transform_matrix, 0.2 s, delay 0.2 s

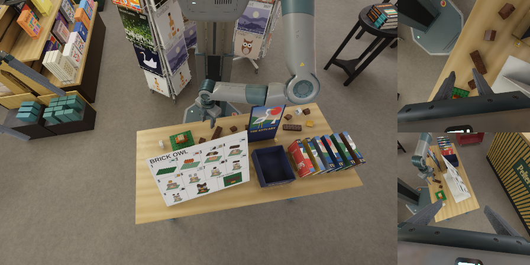R 661 -387 554, 10 56 -82, 99 -17 0, 128. L 371 4 81, 1 0 -100, 60 80 0, 52. Base. Camera 863 59 910, -46 -10 -88, -12 99 -5
right matrix: 0.139 0.986 0.096 0.661 0.810 -0.169 0.562 -0.387 0.570 -0.001 -0.821 0.554; gripper: 0.128
left matrix: -0.798 0.603 0.010 0.371 0.603 0.798 -0.004 0.004 -0.010 0.003 -1.000 0.081; gripper: 0.052
base: 0.000 0.000 0.000

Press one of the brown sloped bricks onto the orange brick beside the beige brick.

right matrix: 0.139 0.986 0.097 0.661 0.810 -0.169 0.562 -0.387 0.570 0.000 -0.822 0.554
left matrix: -0.975 0.224 0.004 0.323 0.224 0.975 0.000 0.130 -0.004 0.001 -1.000 0.082
